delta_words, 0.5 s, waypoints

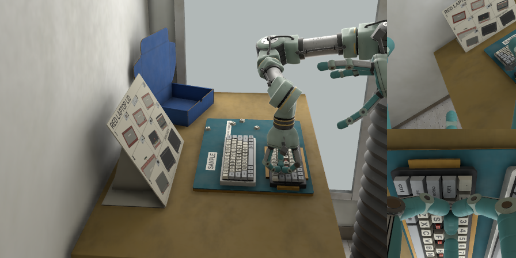R 245 758 1275, 0 100 0, -80 0 60, 4, tips 0 -12 131, 8 5 131, -9 5 131. L 305 402 1029, -89 37 28, 28 -5 96, 142, tips 0 82 147, 71 -41 147, -71 -41 147. Camera 802, -1 43 90, 100 2 0

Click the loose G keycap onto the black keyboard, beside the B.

R left 24 up 22 away 86 tipnear 1 tipleft 5 open 21t500490502i510505502m491506502 L right 2 up 2 away 1 tipaway 0
